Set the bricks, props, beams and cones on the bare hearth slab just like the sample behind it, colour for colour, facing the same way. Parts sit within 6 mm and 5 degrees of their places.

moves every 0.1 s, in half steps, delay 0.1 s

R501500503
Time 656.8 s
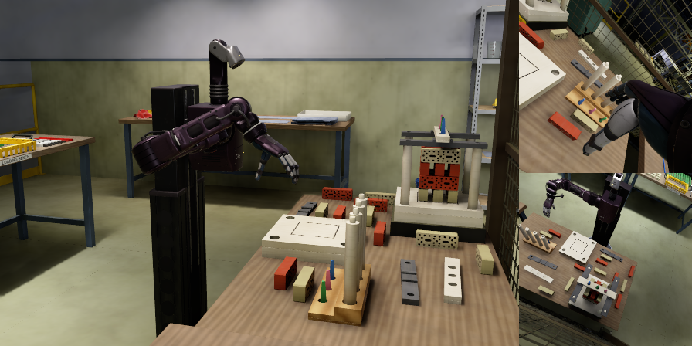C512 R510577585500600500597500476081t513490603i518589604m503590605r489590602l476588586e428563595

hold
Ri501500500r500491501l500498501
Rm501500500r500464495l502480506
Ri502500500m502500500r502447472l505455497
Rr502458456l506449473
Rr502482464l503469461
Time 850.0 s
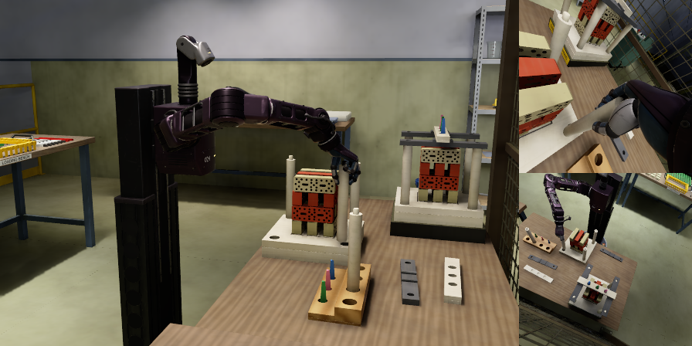C512 R560587620499600500597501524023t513520605i520555606m506556605r492535547l482535543e479531583

hold
hold
R501498503
R506500502
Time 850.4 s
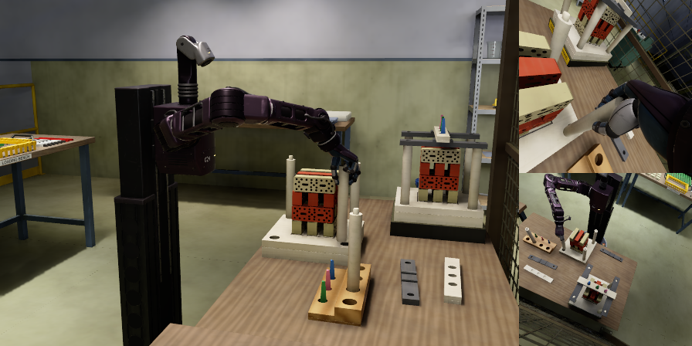C512 R560587620499600500597501524023t513520605i520555606m506556605r492535547l482535543e479531583

R508500501
R511500500
R511500500
R508502501
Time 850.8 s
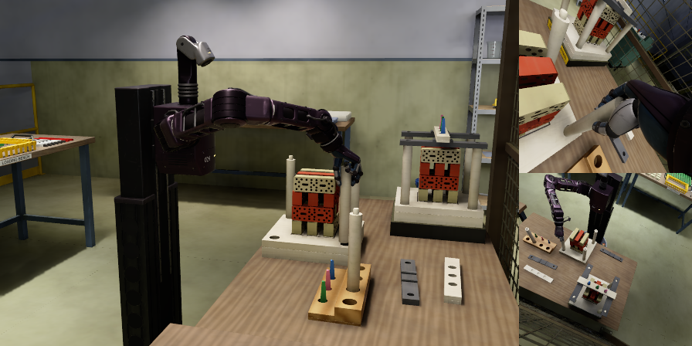C512 R562588620499600500597501524023t513520605i520555606m506556605r492535547l482535543e481531583

R504502502
R499504502
R497504501
R497506501
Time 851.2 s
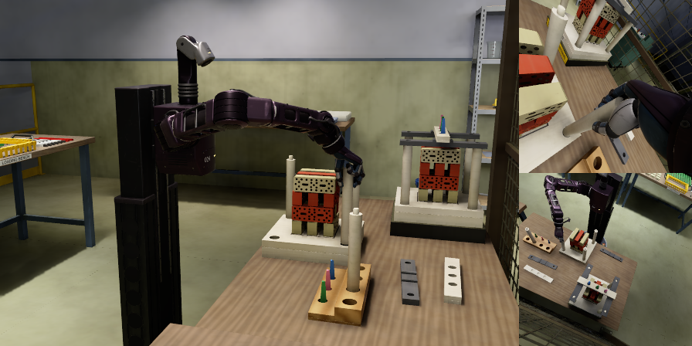C512 R563589620499600500597501524023t513520605i520555606m506556605r492535547l482535543e482532584

R498506504
R498506504
hold
hold
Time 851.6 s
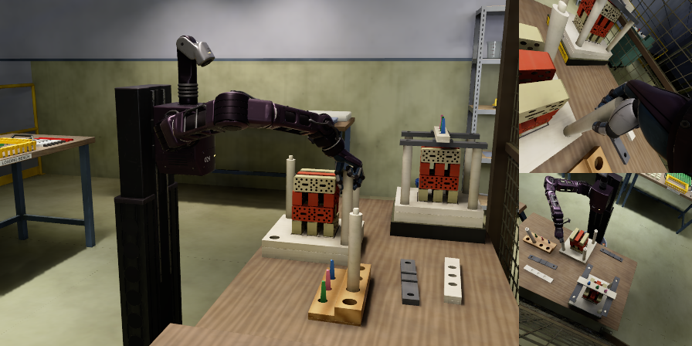C512 R563591620499600500597501524023t513520605i520555606m506556605r492535547l482535543e482533584

hold
hold
hold
R498504504
R498512504
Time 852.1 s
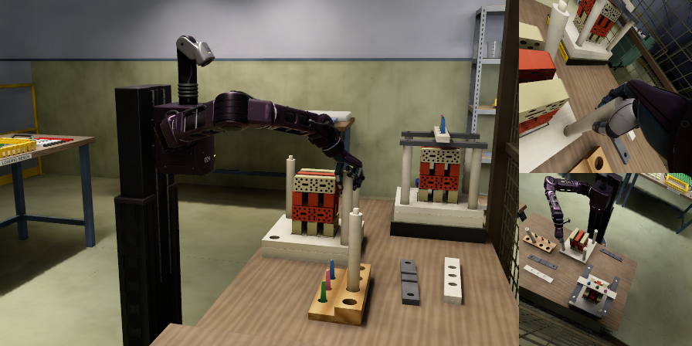C512 R563591620499600500597501524023t513520605i520555606m506556605r492535547l482535543e482533584

R498520504
R498518504
R498510504
hold
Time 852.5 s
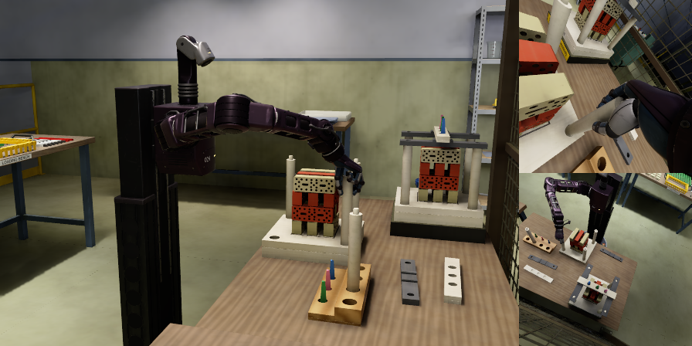C512 R563595620499600500597501524023t513520605i520555606m506556605r492535547l482535543e482535583

R497498501
hold
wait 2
R498500504t501514496i499491497m500494498r500501500
Rt500505499i500497499m500498499
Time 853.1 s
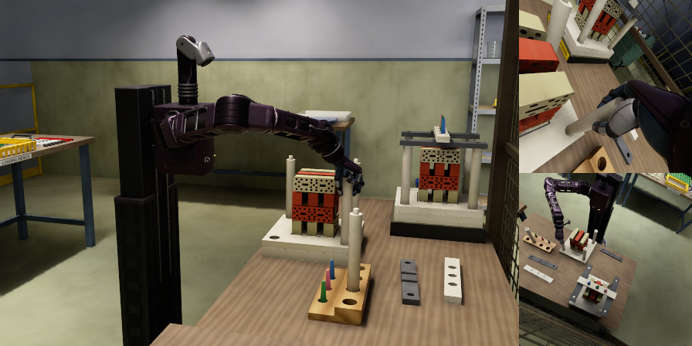C512 R563595620500600500597500524023t513520605i520555606m506556605r492535547l482535543e482535583

Rt500499500i500501500m500501500r500499500
Rt500497500i500504500m500503500r500499500
Rt500496500i499505500m500505500
Rt500489500i499514499m500512500r500500503l500500502
